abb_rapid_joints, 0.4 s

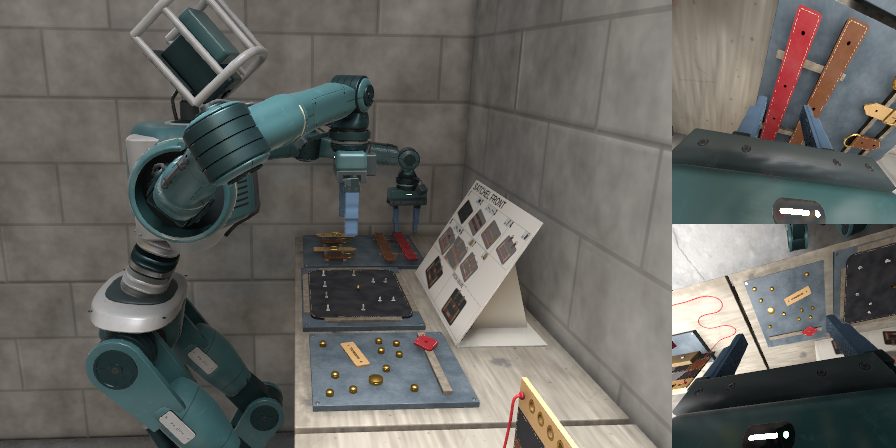R joints 140 62 -112 122 -59 97 -122, 333 -250 284, 0 0 -100, 0 100 0, 110. L joints 89 48 -98 54 95 -82 -79, 572 432 71, 0 -1 -100, -100 -9 0, 47. Torso joints 321. Base. Camera 244 -1192 539, 7 96 -27, 100 -7 2
T_ROB_R: MoveAbsJ [139.9,61.6,-112.3,122.2,-59.1,97.2,-121.9], vmax, fine, tool0;
T_ROB_R: g_MoveTo 110.0;
T_ROB_L: MoveAbsJ [88.9,47.7,-97.8,54.0,95.1,-82.4,-79.2], vmax, fine, tool0;
T_ROB_L: g_MoveTo 47.4;
Set_torso [320.7];
Set_base [0.0,0.0,0.0];

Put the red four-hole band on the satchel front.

T_ROB_L: MoveAbsJ [86.2,45.7,-96.9,46.9,95.3,-80.9,-88.9], vmax, fine, tool0;
Set_base [-0.1,0.2,0.0];
